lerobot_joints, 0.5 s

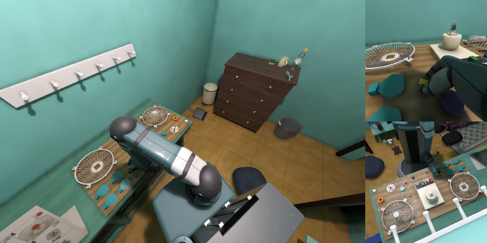R joints -31 65 124 -62 56, 463 282 809, 12 65 -75, 98 -18 0, 6, tips 15 32 124, 15 62 125, 6 44 71. Torso joints 718. Base. Camera 5 132 1666, 54 -35 -77, -54 -84 0
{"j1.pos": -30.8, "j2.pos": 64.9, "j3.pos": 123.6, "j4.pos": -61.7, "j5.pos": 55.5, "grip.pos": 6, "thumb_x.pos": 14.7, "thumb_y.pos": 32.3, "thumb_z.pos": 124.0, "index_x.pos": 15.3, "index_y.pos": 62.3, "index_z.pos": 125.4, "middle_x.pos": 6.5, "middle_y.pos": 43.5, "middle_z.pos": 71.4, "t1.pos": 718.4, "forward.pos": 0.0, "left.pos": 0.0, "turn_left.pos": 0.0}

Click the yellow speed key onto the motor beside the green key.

{"j1.pos": -30.7, "j2.pos": 67.4, "j3.pos": 123.4, "j4.pos": -67.3, "j5.pos": 59.7, "grip.pos": 13, "thumb_x.pos": 14.6, "thumb_y.pos": 26.7, "thumb_z.pos": 124.3, "index_x.pos": 15.2, "index_y.pos": 68.6, "index_z.pos": 125.6, "middle_x.pos": 6.5, "middle_y.pos": 43.5, "middle_z.pos": 72.3, "t1.pos": 718.4, "forward.pos": 0.0, "left.pos": 0.0, "turn_left.pos": 0.0}
